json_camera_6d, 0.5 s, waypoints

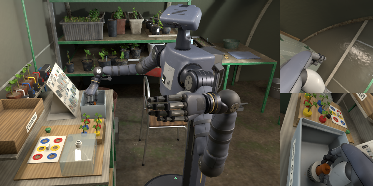R -318 73 1611, 0 90 44, -43 40 -81, 20, tips 14 28 124, 24 63 126, 6 64 125, -10 40 59, -21 40 54. L 46 20 649, -96 2 27, 26 -6 96, 96, tips 15 12 123, 21 -106 124, 4 -106 125, -13 -107 122, -28 -104 102. Base. Camera 828, 0 -90 -43
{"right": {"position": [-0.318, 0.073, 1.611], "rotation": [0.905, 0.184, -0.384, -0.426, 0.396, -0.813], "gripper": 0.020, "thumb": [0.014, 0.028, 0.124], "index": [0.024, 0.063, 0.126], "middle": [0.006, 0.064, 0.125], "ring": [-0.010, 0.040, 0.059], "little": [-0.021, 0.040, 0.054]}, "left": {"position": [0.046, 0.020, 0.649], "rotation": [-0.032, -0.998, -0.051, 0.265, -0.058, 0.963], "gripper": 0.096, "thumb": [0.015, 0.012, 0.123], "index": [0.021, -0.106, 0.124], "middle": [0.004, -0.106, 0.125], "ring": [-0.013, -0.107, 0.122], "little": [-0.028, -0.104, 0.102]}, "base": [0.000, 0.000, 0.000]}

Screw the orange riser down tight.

{"right": {"position": [-0.318, 0.073, 1.611], "rotation": [0.184, 0.431, -0.884, -0.983, 0.079, -0.166], "gripper": 0.005, "thumb": [0.018, 0.050, 0.117], "index": [0.022, 0.053, 0.122], "middle": [0.006, 0.053, 0.121], "ring": [-0.010, 0.041, 0.057], "little": [-0.021, 0.041, 0.052]}, "left": {"position": [0.046, 0.021, 0.649], "rotation": [-0.032, -0.998, -0.051, 0.264, -0.058, 0.963], "gripper": 0.096, "thumb": [0.015, 0.012, 0.123], "index": [0.021, -0.106, 0.124], "middle": [0.004, -0.106, 0.125], "ring": [-0.013, -0.107, 0.122], "little": [-0.028, -0.104, 0.102]}, "base": [0.000, 0.000, 0.000]}
